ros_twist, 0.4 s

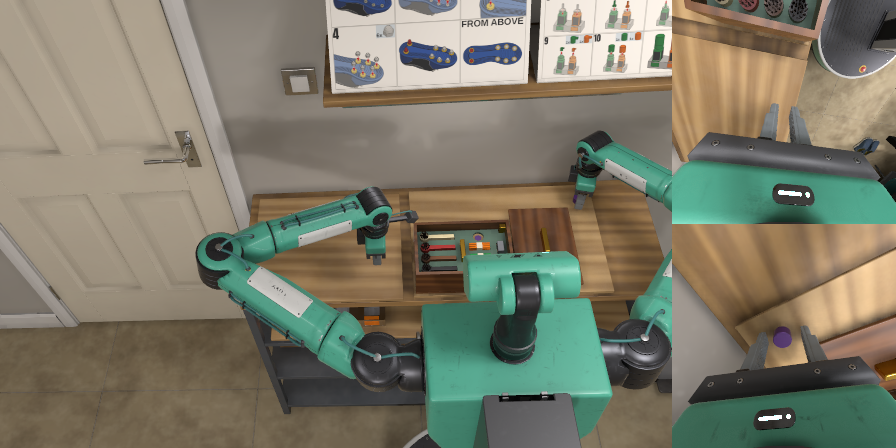R 707 -325 36, 0 0 -100, -96 28 0, 49. L 456 251 156, 0 0 -100, -100 1 0, 17. Base. Camera -534 214 1637, 59 8 -80, 1 -100 -9

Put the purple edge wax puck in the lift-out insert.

right_twist: {linear: {x: -0.001, y: 0.001, z: -0.001}, angular: {x: 0.00, y: 0.00, z: 0.00}}
right_gripper: {position: 0.016}
left_twist: {linear: {x: 0.000, y: 0.000, z: 0.000}, angular: {x: 0.00, y: 0.00, z: 0.00}}
left_gripper: {position: 0.017}
cmd_vel: {linear: {x: 0.000, y: 0.000}, angular: {z: 0.000}}
